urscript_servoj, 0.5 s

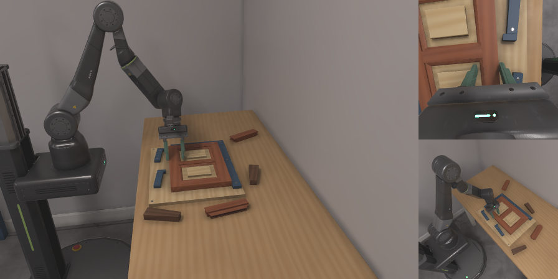R joints -5 38 109 -35 41 124, 475 -98 42, -1 -38 -93, -100 1 0, 50. Torso joints 469. Base. Camera 465 -1267 655, 11 90 -43, 99 -14 -3
servoj([-0.0940, 0.6689, 1.8950, -0.6038, 0.7170, 2.1619])
rq_move(140)
set_torso([0.469])
set_base([0.000, 0.000, 0.0000])

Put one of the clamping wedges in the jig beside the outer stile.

servoj([-0.0626, 0.5639, 1.8861, -0.5624, 0.7818, 2.0121])
rq_move(112)
